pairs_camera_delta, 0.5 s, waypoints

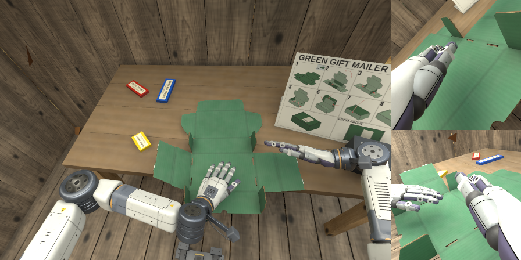R 284 132 649, -66 68 33, -59 -73 34, 29, tips 55 104 75, 27 143 96, 4 154 102, -18 145 97, -40 123 85. L 86 221 702, 20 40 89, -42 86 -29, 30, tips 56 -104 75, 27 -143 97, 4 -153 102, -18 -145 97, -40 -123 85. Base. Camera 1533, -10 -60 -80

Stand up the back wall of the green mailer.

R: position x=+48 y=+28 z=+28 rotation rx=+21.3 ry=+14.9 rz=-15.1 grip=+1 thumb thumb_x=+0 thumb_y=+0 thumb_z=+0 index index_x=+0 index_y=+0 index_z=+0 middle middle_x=-1 middle_y=+0 middle_z=+0 ring ring_x=+0 ring_y=-1 ring_z=+1 little little_x=+1 little_y=+0 little_z=+0 | L: position x=-2 y=+4 z=+2 rotation rx=+0.2 ry=-1.1 rz=-1.7 grip=-1 thumb thumb_x=+0 thumb_y=+0 thumb_z=+0 index index_x=+0 index_y=+0 index_z=+0 middle middle_x=+0 middle_y=+0 middle_z=+0 ring ring_x=+0 ring_y=+0 ring_z=+0 little little_x=+0 little_y=+0 little_z=+0
